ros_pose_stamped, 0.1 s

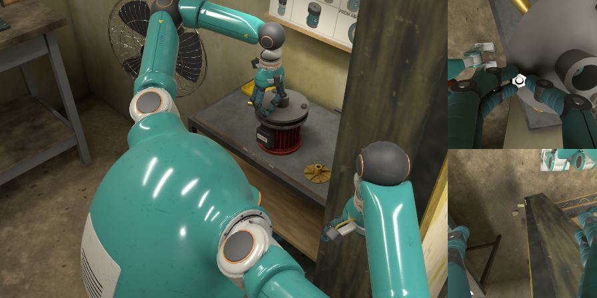R 182 -345 301, 0 0 -100, 0 100 0, 126, tips 0 -75 146, 12 74 147, -12 74 147. L 415 242 178, -1 0 -100, 100 -7 -1, 7, tips 0 12 145, 12 -13 146, -12 -12 146. Base. Camera -272 -660 1024, 38 64 -66, 85 -53 -3
right_pose: {position: {x: 0.1822, y: -0.3446, z: 0.3009}, orientation: {x: 0.000, y: 1.000, z: 0.000, w: 0.001}}
right_gripper: {position: 0.1261}
right_thumb: {thumb_x: 0.0000, thumb_y: -0.0749, thumb_z: 0.1456}
right_index: {index_x: 0.0115, index_y: 0.0736, index_z: 0.1467}
right_middle: {middle_x: -0.0115, middle_y: 0.0736, middle_z: 0.1467}
left_pose: {position: {x: 0.4148, y: 0.2421, z: 0.1783}, orientation: {x: -0.732, y: -0.681, z: 0.002, w: 0.003}}
left_gripper: {position: 0.0072}
left_thumb: {thumb_x: 0.0000, thumb_y: 0.0116, thumb_z: 0.1450}
left_index: {index_x: 0.0115, index_y: -0.0130, index_z: 0.1458}
left_middle: {middle_x: -0.0115, middle_y: -0.0124, middle_z: 0.1456}
base: {forward: 0.0000, left: 0.0000, turn_left: 0.000}

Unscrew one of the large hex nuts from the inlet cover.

right_pose: {position: {x: 0.1819, y: -0.3441, z: 0.3010}, orientation: {x: 0.000, y: 1.000, z: 0.000, w: 0.001}}
left_pose: {position: {x: 0.4137, y: 0.2447, z: 0.1783}, orientation: {x: -0.545, y: -0.838, z: -0.002, w: 0.005}}
left_gripper: {position: 0.0000}
left_thumb: {thumb_x: 0.0000, thumb_y: 0.0038, thumb_z: 0.1420}
left_index: {index_x: 0.0115, index_y: -0.0083, index_z: 0.1440}
left_middle: {middle_x: -0.0115, middle_y: -0.0078, middle_z: 0.1440}
base: {forward: -0.0002, left: -0.0001, turn_left: 0.000}
